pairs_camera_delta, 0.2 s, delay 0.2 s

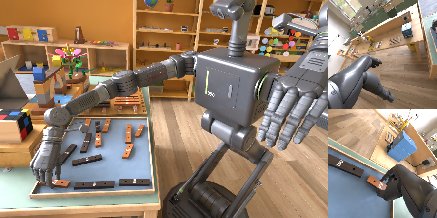R -375 248 724, -6 90 43, -7 43 -90, 10, tips 15 29 125, 15 65 126, 6 43 74, -10 41 66, -21 39 60. L 214 31 387, -7 89 44, 76 -24 60, 96, tips 15 12 123, 21 -106 124, 4 -106 125, -13 -107 122, -28 -104 102. Base. Camera 586, 7 -90 -44

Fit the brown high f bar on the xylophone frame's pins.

R: position x=+1 y=-27 z=-8 rotation rx=+0.3 ry=+1.4 rz=+0.6 grip=-10 thumb thumb_x=+0 thumb_y=+6 thumb_z=-1 index index_x=+1 index_y=-7 index_z=-1 middle middle_x=+0 middle_y=+0 middle_z=-5 ring ring_x=+0 ring_y=+0 ring_z=-5 little little_x=+1 little_y=+0 little_z=-4 | L: position x=+0 y=+0 z=+0
